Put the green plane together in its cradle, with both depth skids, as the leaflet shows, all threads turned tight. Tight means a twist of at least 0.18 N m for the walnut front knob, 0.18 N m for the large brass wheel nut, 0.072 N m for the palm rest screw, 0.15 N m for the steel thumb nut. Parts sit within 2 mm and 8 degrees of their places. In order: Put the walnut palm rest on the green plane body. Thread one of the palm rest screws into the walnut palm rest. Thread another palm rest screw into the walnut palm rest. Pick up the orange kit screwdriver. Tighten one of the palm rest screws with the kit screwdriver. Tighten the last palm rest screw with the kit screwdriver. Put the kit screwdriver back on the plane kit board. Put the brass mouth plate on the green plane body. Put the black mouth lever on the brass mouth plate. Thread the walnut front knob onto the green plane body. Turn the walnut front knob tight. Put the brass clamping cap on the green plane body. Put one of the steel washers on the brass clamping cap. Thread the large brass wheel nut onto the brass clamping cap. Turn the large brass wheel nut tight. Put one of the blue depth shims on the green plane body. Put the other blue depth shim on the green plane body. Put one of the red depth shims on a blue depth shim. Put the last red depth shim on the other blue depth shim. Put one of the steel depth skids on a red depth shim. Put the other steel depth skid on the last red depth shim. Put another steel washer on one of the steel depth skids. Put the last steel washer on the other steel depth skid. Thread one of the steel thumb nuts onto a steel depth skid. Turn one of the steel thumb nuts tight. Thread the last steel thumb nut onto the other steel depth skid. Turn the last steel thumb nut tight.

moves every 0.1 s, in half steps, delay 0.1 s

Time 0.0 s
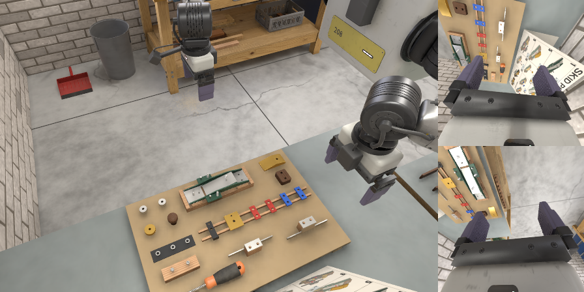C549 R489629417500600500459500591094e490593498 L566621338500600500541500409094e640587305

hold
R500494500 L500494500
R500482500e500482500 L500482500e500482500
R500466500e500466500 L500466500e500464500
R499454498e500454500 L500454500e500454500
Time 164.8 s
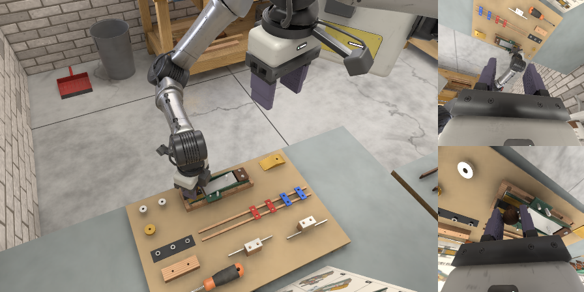C549 R485681369500600501512499599032e462640447 L525576347500600500421500439052e602531321

R500498500500384500500
R500500500500382500500
R500500500500384500500e471462490
R500500500500384500500
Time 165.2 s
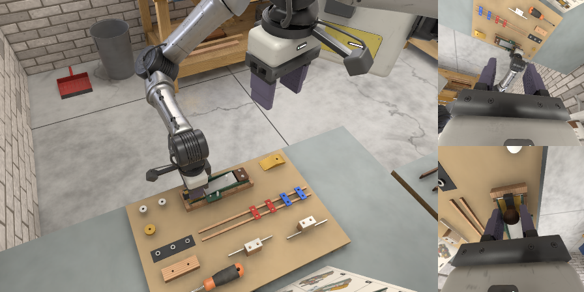C549 R485681369499600500431500573032e455632445 L524576347500600500421500439052e602531321

R500500500500382498500
R500500500502382500500
R500498500502384500500
R500498500500384500500
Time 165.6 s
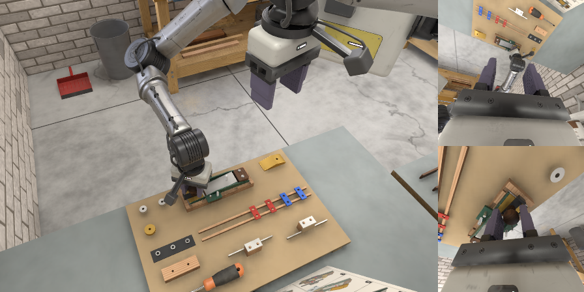C549 R485681369499600500400499504032e451625443 L525576347500600500421500439052e602531321

R500500500500384500500
R498500500500382500500e483468487
R500500500500382500500
R500498500500384500500
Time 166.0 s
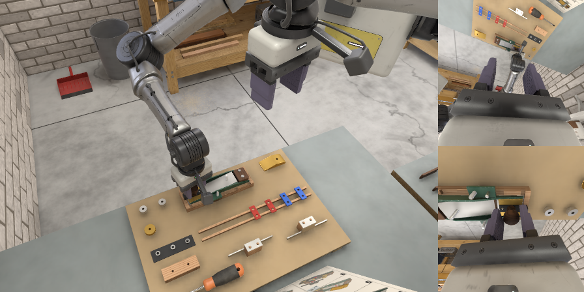C549 R485681369500600499442499419032e447619440 L524576347500600500421500439052e602531321

R502500500502382500500
R500500500502382500500
R500500498500382500500
R498498500500384500500
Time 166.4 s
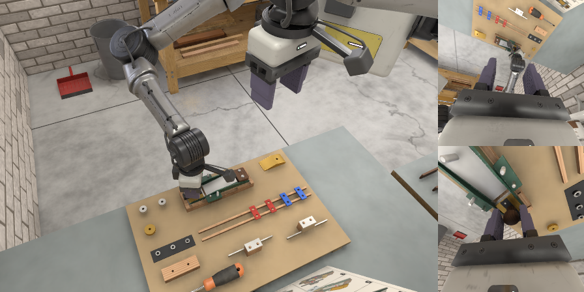C549 R485681369500600500526500403032e445614438 L524576347500600500421500439052e602531321

R500498500500384500500e491470485
R500500500500382500500
R500500500500384500500
R500500500502384500500
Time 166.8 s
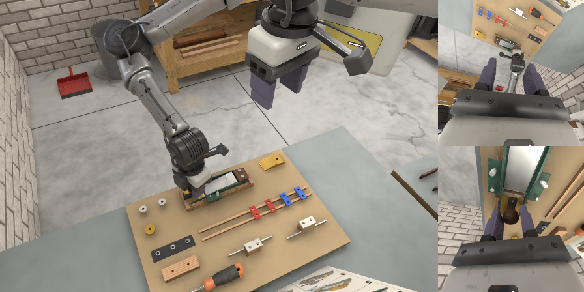C549 R485681369500600500591500458032e444608435 L524576347500600500421500439052e602531321

R500498500502384500500
R500500500500382500500
R500500500500390500481
R500500500500432500500
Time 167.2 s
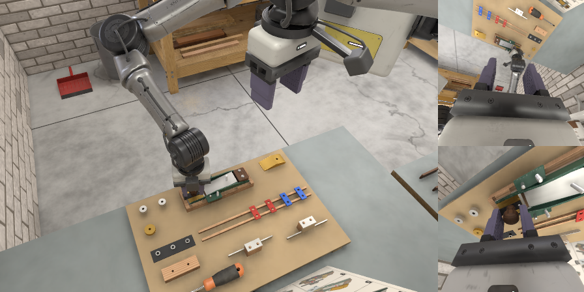C549 R485681369500600500595500531032e443603432 L524576347500600500421500439052e602531321

R500500500500476500500
hold
hold
hold
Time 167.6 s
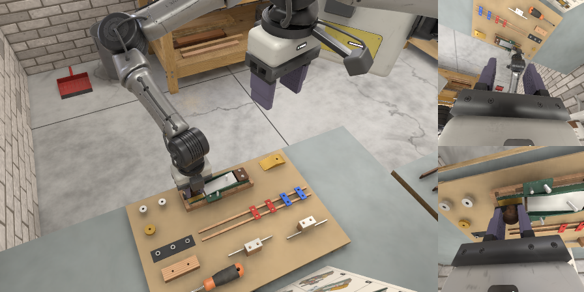C549 R485681369500600500591500541026e443603432 L524576347500600500421500439052e602531321

R500500500500508500500
R500500500500550500500e500504502
R500502500500594498500
R500502500500614498500
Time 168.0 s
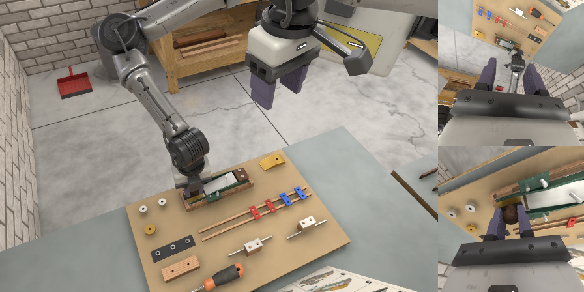C549 R485681369500600500600500495025e443604432 L525576347500600500421500439052e602531321

R500504500500620500500
R500504500500620500500
R500506500500620500500
R500506500500618500500
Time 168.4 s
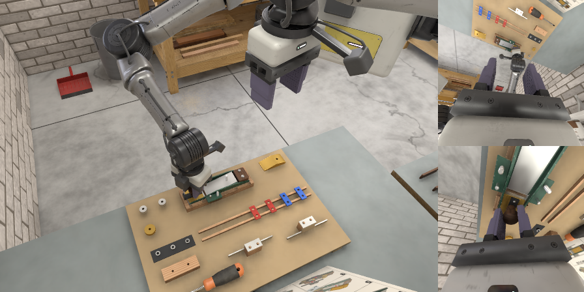C549 R485681369500600500567500426025e444610436 L524576347500600500421500439052e602531321

R500506500500620500500
R500506500500620500500e507524513
R500506500500620500500
R500506500500620500500
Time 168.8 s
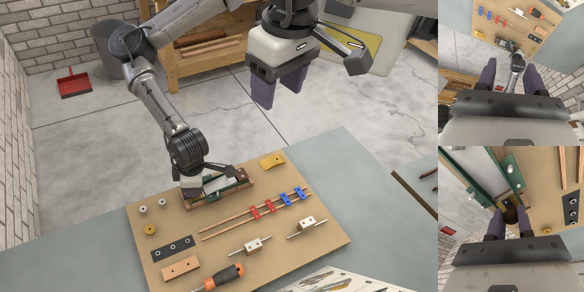C549 R485681369500600500484500401025e446615438 L524576347500600500421500439052e602531321

R500506500500620500500
R500506500500618500500
R500506500500618500500
R500506500500620502500e515526511
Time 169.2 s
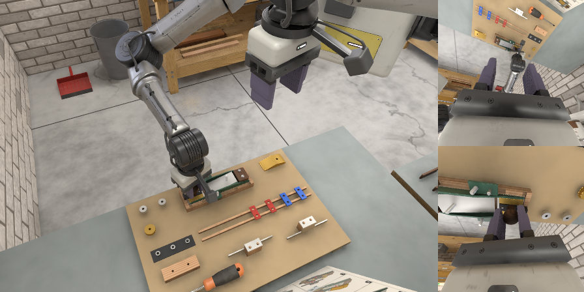C549 R485681369500600500408500460025e449622441 L524576347500600500421500439052e602531321

R500506500500620502500
R500506500500620500500
R500504500498620500500
R500504500498620500500
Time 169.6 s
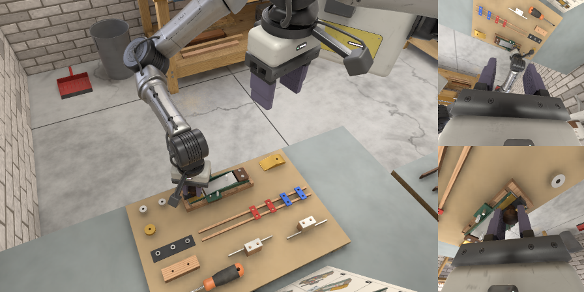C549 R485681369500600500407500537025e452628444 L525576347500600500421500439052e602531321

R502504500500620500500e521532510
R502504500500622500500
R502504500500624500500
R502504500500624500500
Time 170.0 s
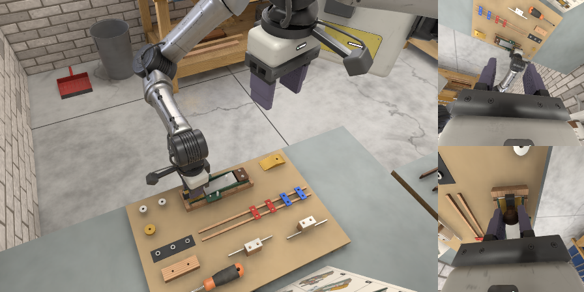C549 R485682370500600500480500598026e457635446 L524576347500600500421500439052e602531321

R502504498500622500500e533536509
R500504498500622500500
R500502500498614500500
R502502500498574500500
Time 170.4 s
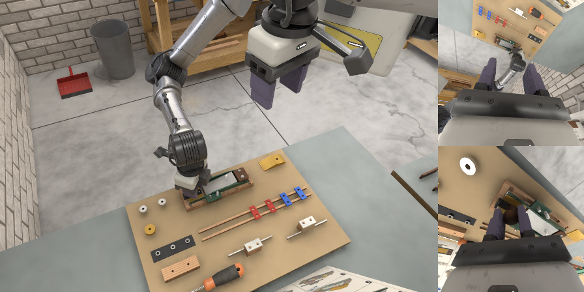C549 R485682370500600500554500584026e465643448 L524576347500600500421500439052e602531321

R502502500500528500500
R500502500
hold
hold
R500502500500502500510
R500502500500502500508
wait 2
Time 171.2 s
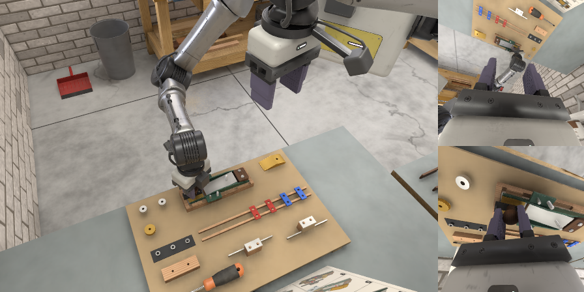C549 R485682369500600500563500577025e466644449 L524576347500600500421500439052e602531321

hold
hold
R500490500
R500472500
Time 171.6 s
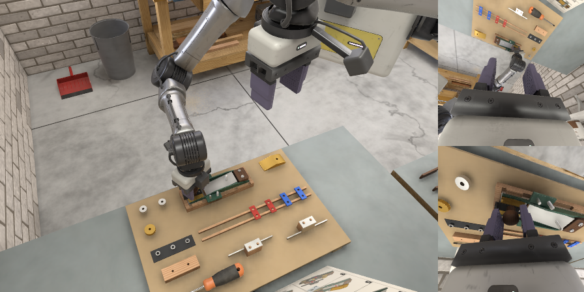C549 R485682369500600500564500577033e466644449 L524576347500600500421500439052e602531321

R506464504500488502519
R517468509500470502500e482484497
R535478519500444502500e478482498
R552490526500412502500e478480502
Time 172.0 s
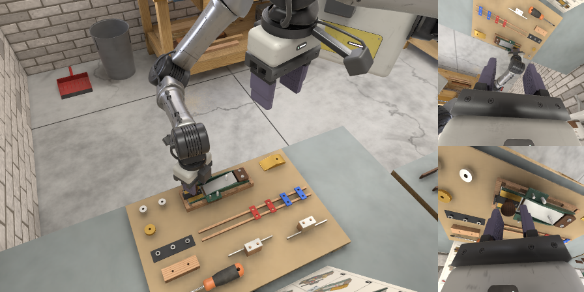C549 R489675372499600500545501590039e463641448 L524576347500600500421500439052e602531321

R562500533500392504500
R566504535502386506500
R567508537504384506500
R568510535504386504500
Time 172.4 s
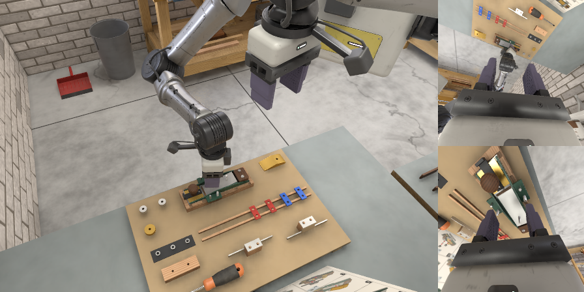C549 R503675379496600498463500593052e460638447 L524576347500600500421500439052e602531321

R568512535504386504500e490484477
R566512535506386506500
R566510535506384506500
R568510535508386507500
